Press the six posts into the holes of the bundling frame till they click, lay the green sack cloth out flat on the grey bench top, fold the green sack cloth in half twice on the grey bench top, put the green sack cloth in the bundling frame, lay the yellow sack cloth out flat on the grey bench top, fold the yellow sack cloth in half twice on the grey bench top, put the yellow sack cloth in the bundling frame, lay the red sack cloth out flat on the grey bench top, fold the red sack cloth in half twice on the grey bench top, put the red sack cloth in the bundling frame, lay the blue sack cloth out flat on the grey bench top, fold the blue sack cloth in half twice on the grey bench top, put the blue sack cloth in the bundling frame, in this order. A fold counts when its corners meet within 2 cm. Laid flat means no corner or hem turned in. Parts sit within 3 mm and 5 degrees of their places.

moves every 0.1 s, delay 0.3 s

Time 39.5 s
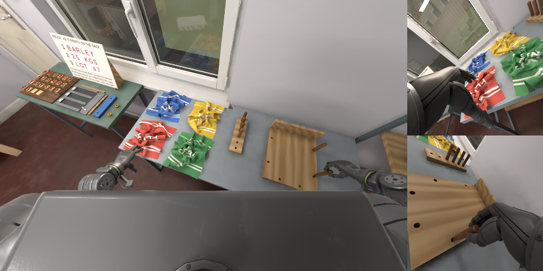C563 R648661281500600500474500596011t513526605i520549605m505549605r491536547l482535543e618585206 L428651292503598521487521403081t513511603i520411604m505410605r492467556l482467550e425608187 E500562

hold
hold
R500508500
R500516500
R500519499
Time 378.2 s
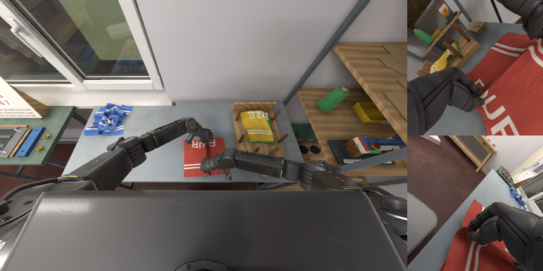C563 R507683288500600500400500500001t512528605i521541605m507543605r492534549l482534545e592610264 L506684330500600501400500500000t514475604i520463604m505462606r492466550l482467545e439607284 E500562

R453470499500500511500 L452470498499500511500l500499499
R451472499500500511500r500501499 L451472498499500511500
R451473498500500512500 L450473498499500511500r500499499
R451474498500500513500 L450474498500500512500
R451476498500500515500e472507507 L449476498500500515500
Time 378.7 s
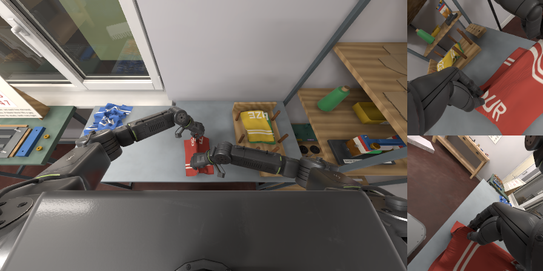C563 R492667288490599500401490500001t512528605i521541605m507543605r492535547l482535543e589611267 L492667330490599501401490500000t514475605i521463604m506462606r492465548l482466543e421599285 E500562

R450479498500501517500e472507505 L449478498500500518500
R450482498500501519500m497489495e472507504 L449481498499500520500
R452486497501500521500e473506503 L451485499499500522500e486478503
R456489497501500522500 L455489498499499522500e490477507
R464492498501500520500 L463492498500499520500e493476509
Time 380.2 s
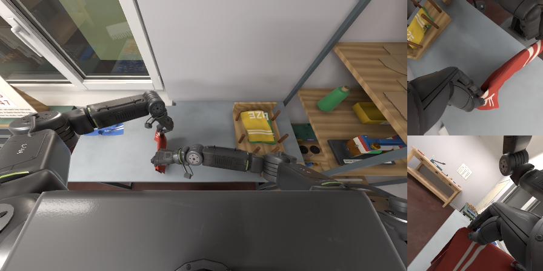C563 R451651287443582500418443501001t511528605i520541605m507543606r492536547l482535543e566615273 L450652329443582500418443500000t514475605i520463604m506462606r492464547l482465543e403579286 E500562

R501498498i497490496
L502499499
hold
hold
hold
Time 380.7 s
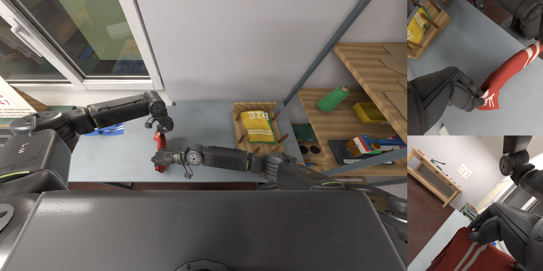C563 R451651287443582500418443501001t510528605i520541605m503542607r492536547l482535543e566615273 L450652329443582500418443500000t514475605i520463604m506462606r492464547l482465543e403579286 E500562

hold
hold
hold
R511508498501499503500e508494506 L511508498500500502500e511499509
R521518498501500504500 L521517499500500504500e522503516
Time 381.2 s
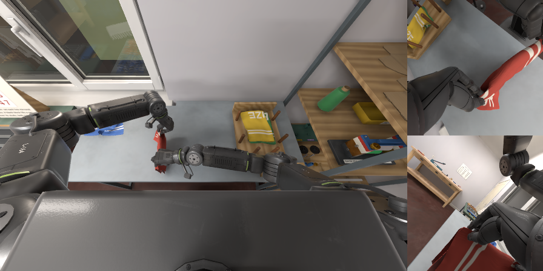C563 R451651287443582500418443501001t510528605i520540605m503542607r492536547l482535543e566615273 L450652329443582500418443500000t514475605i520463604m506462606r492464547l482465543e403579286 E500562

R533526500501500506500 L534524499500500506500e535507522
R541528499500501507500 L543525500500500506500e543507525
R547524498500500505500 L548522499e545509522
R551519497501500502500 L550517498501500501500e543510517
R552514498501500498500 L552512499501500498500
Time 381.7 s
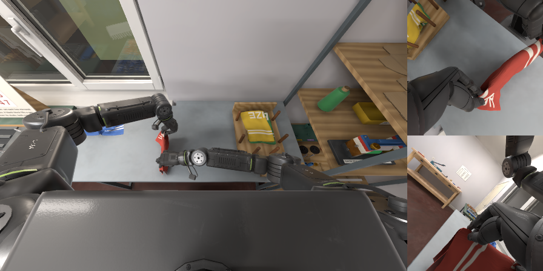C563 R458657287439580500420439500001t510528605i520540605m503542607r492536547l482535543e572618265 L457658329439579500421439501000t514475605i520463604m506462606r492464547l482465543e413581292 E500562

R552511499501500497500 L553510499500500496500
R552511500500500496500e535489488 L553510499500500495500
R552512499500500496500e533489489 L553512498500500495500
R551516499500500493500 L551514499501500493500
R549519499500500491500 L550518499501500491500
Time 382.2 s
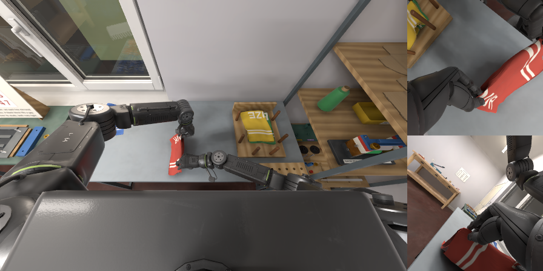C563 R478664287439579501421439500001t510528605i520540605m503542607r492536547l482535543e585618254 L478664329439579499421439500000t514475605i520463604m506462606r492464547l482465543e430586298 E500562

R547522499500500490500 L547521499501500489500
R545525499500500490500 L546524499501500489500
R545526500500500489500 L545525499501500489500
R545526500500500488500 L545526498501500488500
R545526499500500486500e516486504 L544526498501500486500
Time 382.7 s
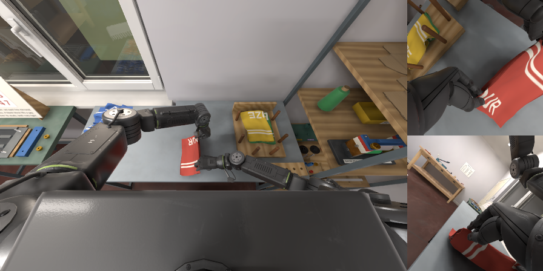C563 R499672287447585501415447500001t510528605i520540605m503542607r492536547l482535543e596613250 L499672329448585499415448500000t514475605i520463604m506462606r492464547l482465543e446592297 E500562

R543525499500500485500 L543525499501500484500
R536521500500500484500 L535521499501500483500
R528516500500500485500 L526516499502500484500i496507497
R516509499500500489500 L514510499502500489500
R507504499
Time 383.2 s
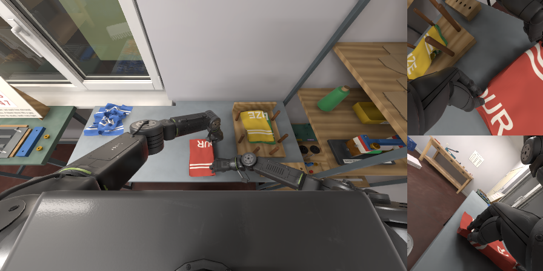C563 R517682287462592501408462500001t510527605i520540605m503542606r492536547l482535543e601609250 L517682329462592499408462500000t514475605i521463604m506462606r492464547l482465543e460598292 E500562

L501501500t501479493
hold
hold
hold
hold
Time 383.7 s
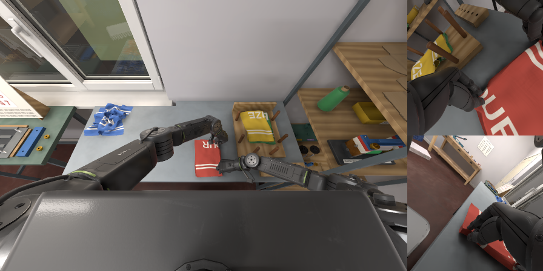C563 R525687287475597501403475500001t510527605i520540605m503542606r492536547l482535543e604606253 L525687329476597500403476500000t514475605i520462604m506462606r492464547l482465543e466601288 E500562

hold
R497500499 L498499499
hold
L498499499
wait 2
R500499499t504520493i498494498m502492495 L500498499t501481494i497506498m498507496
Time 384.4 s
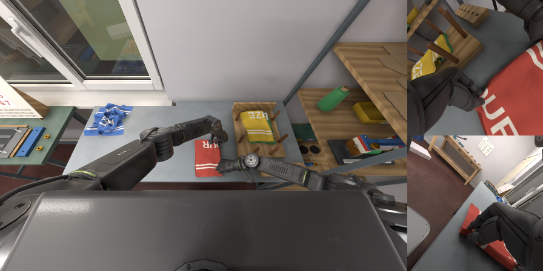C563 R524687287475597501403475500001t510527605i520540605m503542606r492536547l482535543e604606253 L525687329476597500403476500000t514475605i520462604m506462606r492464547l482465543e466601289 E500562

R502499499t503505498i501511502m502505499r500500502l500500501 L501498499t500492497i501494501m500494499r500500502l501501502
R503498499t502484500i501527502m502522501r500498507l501498505 L503497499t499507500i502478503m501479501r500502507l500501504
R503498499t502475499i501531501m500531500r500499505l501498506 L503498499t499513500i501474501m499475500r500502505l500501506
R503498500t501475500i499526498m500526499r500499503 L503497498t499516500i501476499m499480499r500501503l500501505
R503498500t500486499m500515498r500500502l500500503 L503498498t499509500i499487498m498489499r500500502
R503498499 L503497499i499495499m499496500
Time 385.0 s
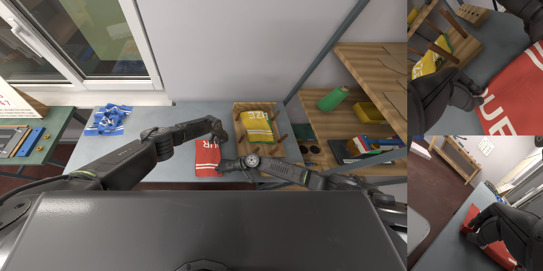C563 R525687287475597501403475500032t512516605i521561608m506561607r492534552l482533547e605606253 L525686329476597500403476500021t513479604i521446608m507445606r492466552l482467547e466601288 E500562

R503496499t500499500r500500502l500500501 L503496499r500500502l500500501
R504486498 L503486499r500500502
R505475497r500500501 L500477498500500499500e480492513
R507470491500500499500 L491474494500496498500
R509471484500500498500 L480479488500492497500
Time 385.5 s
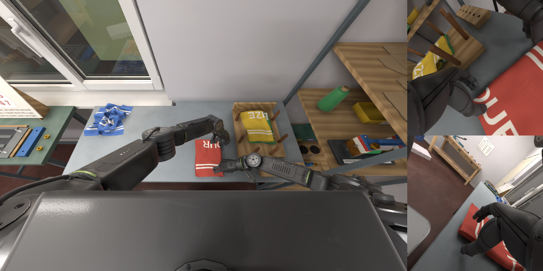C563 R527685287475597501403475500060t513503605i520575605m506575605r492534555l482533550e606604252 L527685329475597500403475500041t512488604i520434606m505434605r492466555l482467550e467600289 E500562

R509477480500499497500 L469486482501486496500
R508482479499499496500 L462491479502482494500
R509485477499500496500 L457494477502479493500
R510486474499500495500 L454495476502477493500
R512485472500500495500 L452496475502477493500
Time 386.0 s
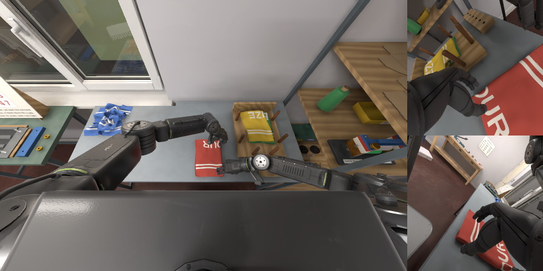C563 R531675281478598501402478500060t513503605i520575605m506576605r492534555l482533550e614596251 L519677325479598499403480486041t512488604i520434606m505434605r492466555l482467550e446599292 E500562

R512485471500500495500 L452496474502477493500
R512484471500500495500 L451496474502477492500
R512484471500500495500 L451496474502477493500
R511485472500499496500 L452497475502478493500
R511486474499499496500 L455497477502479494500
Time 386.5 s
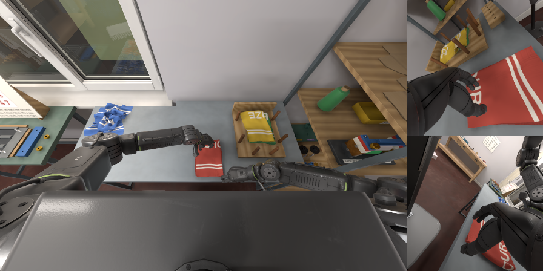C563 R536668271485599500401485500060t513503605i520575605m506576605r492534555l482533550e621588246 L501675315490600498411490455041t512488604i520434606m505434605r492466555l482467550e419603280 E500562

R509488478499500497500 L461498480502483495500
R507491482499500497500 L470498485502486496500
R504494489500500498500 L481500490
hold
hold
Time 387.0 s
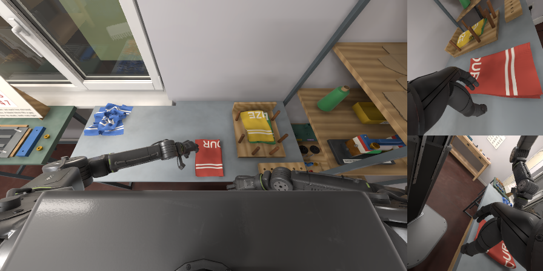C563 R541663261490600500400490500060t513503605i520575605m506576605r492534555l482533550e625582242 L485674307499600499425499433041t512488604i520434606m505434605r492466555l482467550e405604265 E500562

L499500499
hold
hold
hold
hold
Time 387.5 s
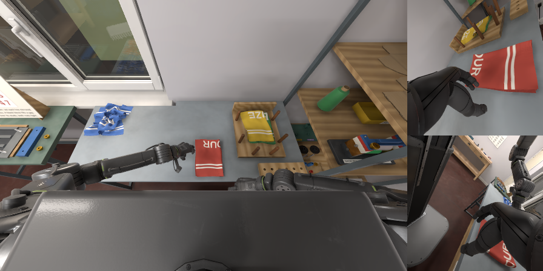C563 R542662260492600500400492500060t513503605i520575605m506576605r492534555l482533550e626580240 L482674306501600500429500430041t512488604i520434606m505434605r492466555l482467550e401604260 E500562

R500500499
hold
L500500499
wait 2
L510503498500498500500
R500500499 L521506496500496500500
L534510494500493500500
L543512492501491500500e538529496
L548514491501490500500
L550515491501490500500
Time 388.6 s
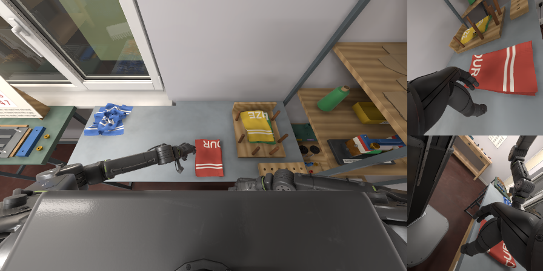C563 R542662260492600500400492500060t513503605i520575605m506576605r492534555l482533550e626580240 L486675305501600499431500428041t512488604i520434606m505434605r492466555l482467550e406608259 E500562

L547518491501491500500
L541522492500492500500
L528525494
L514524496
L504518498
